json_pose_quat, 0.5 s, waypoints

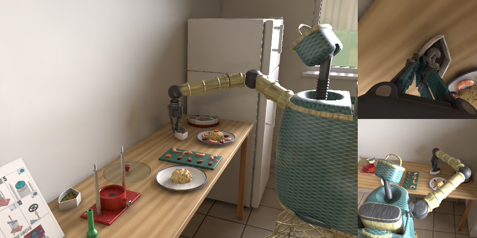R 840 -304 55, 0 0 -100, -82 -58 0, 5. Base. Camera 35 1391 717, 40 -87 -30, -91 -42 0
{"arm": {"position": [0.840, -0.304, 0.055], "rotation": [0.001, 0.888, -0.459, 0.002], "gripper": 0.005}, "base": [0.000, 0.000, 0.000]}

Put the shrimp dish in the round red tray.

{"arm": {"position": [0.843, -0.333, 0.121], "rotation": [0.003, 0.870, -0.493, 0.006], "gripper": 0.000}}
